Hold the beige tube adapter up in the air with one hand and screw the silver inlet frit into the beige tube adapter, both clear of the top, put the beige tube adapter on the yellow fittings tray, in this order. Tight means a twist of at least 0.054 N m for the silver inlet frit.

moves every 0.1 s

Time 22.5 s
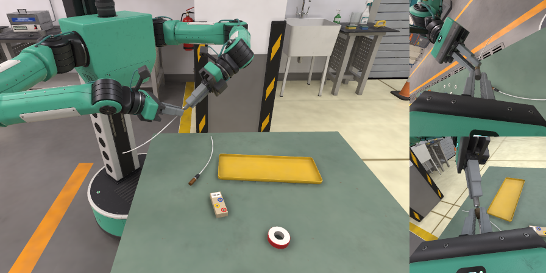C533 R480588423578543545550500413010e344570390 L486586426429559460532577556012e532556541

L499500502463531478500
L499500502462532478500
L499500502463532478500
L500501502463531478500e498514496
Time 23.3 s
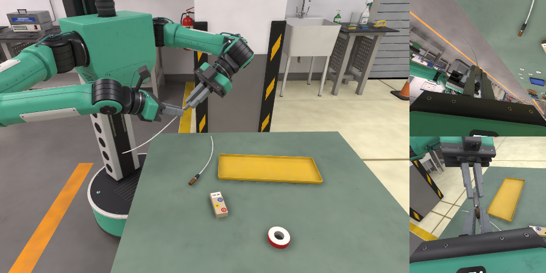C533 R480588423578543545550500413010e344570390 L486586426430559460560519422012e531571539

L499500502462532478500
L500500502462531478500
L500500502463531478500
L501499502463532477500
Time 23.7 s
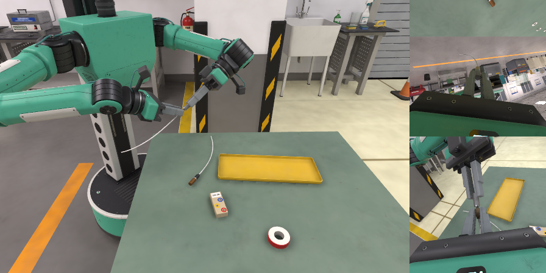C533 R480588423579543545550500413010e344570390 L486586426430559460513455412012e529577538

L501499502463532477500
L500499503463532478500
L501499503463532478500
L501499503463532478500e496507495
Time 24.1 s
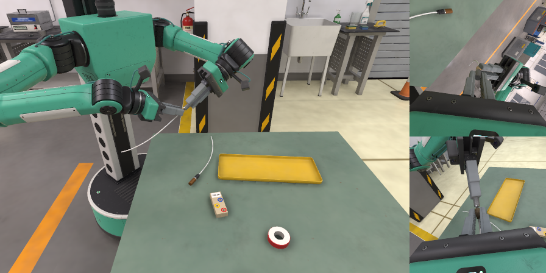C533 R480588424579542545550500413010e344570390 L486586426429559460457420459012e527583537

R499499501500500500500 L501498502465529479500
L501498502478518487500
L501498502493506495500
hold
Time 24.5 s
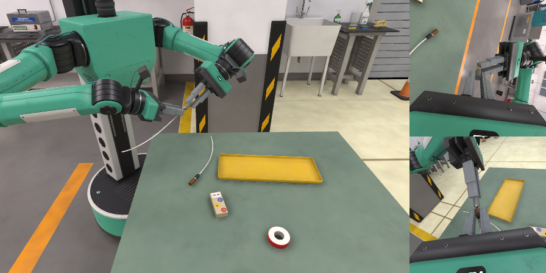C533 R480588424579542545550500413010e344570390 L486586426429558460439421493012e526585536

hold
L500499502500500500500
hold
hold
hold
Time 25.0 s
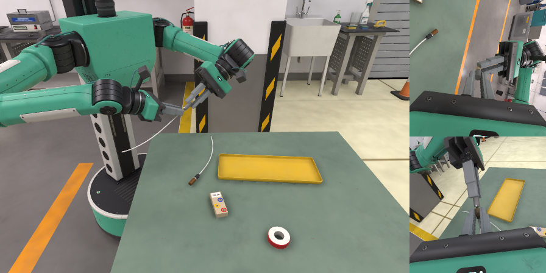C533 R480588424579542545550500413010e344570390 L486586426429558460439421493012e526585536

L500498502500500500510
hold
hold
hold
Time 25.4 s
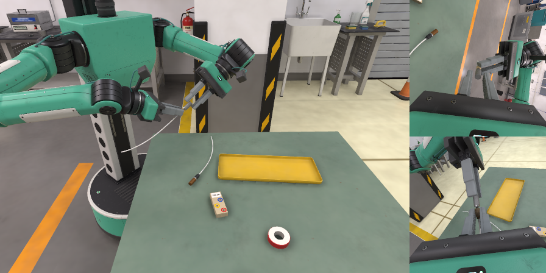C533 R480588423579542545550500413010e344570390 L486586426429558460439421493022e526585536

L500499501502499500500
L500499501514489507500
L500499502528477516500
L500499502535471521500
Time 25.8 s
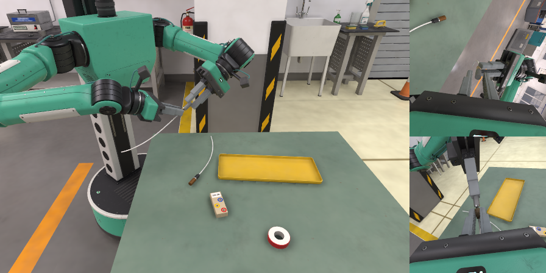C533 R480588423579542545550500413010e344570390 L486586426430559460452419465022e527583536

L500499502537469522500
L500499502537469521500
L500499502536469521500
L500499501536469522500
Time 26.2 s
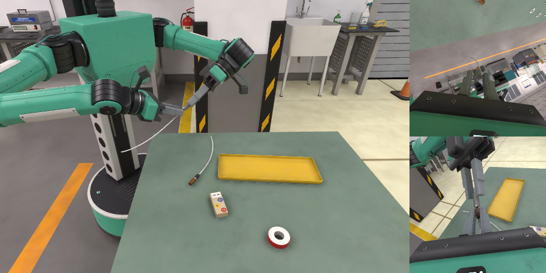C533 R480588423579542545550500413010e344570390 L486586426430559460505448414022e529579538

L500498501537469522500
L500499502537469522500
L499499502536469521500
L500499502536469521500e503485502
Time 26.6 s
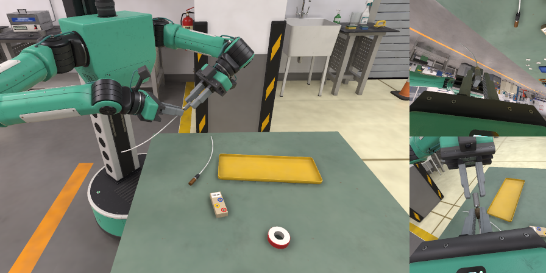C533 R480588423579542545550500413010e344570390 L486586426430559460559518422022e530574539

L500499501536469522500
L500499501537469522500
L499499501537470521500
L499499502536470521500
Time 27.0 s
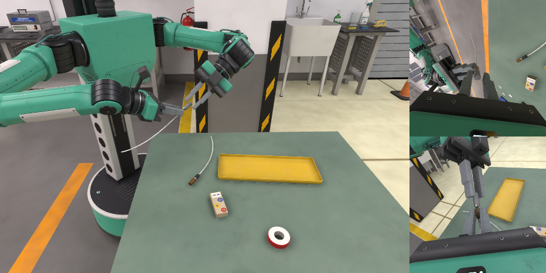C533 R480588423579542545550500413010e344570390 L486586426430559461569569481022e531567540

L500498502536469522500
L500499502537469522500
Re502502500 L500499501537469521500e500481500
L500499501536469521500
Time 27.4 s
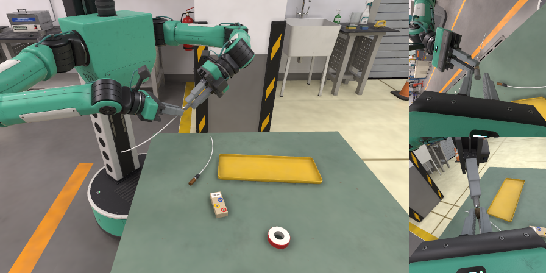C533 R480588423579542545550500413010e344570390 L486586426430559460536578552022e532559541

L499499502536469521500
L499499502537470522500
L500498501537470522500
L500499501536469521500
